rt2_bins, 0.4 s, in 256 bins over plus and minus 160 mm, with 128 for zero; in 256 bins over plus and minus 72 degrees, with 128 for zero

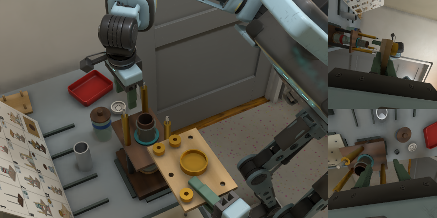R 560 -177 255, 0 0 -100, 10 -100 0, 56. L 546 160 308, 24 -97 0, 0 0 100, 10. Camera 793 544 1066, -28 -59 -75, -90 43 -1

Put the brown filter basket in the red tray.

0 113 176 140 128 128 120 125 128 128 128 128 128 128 255
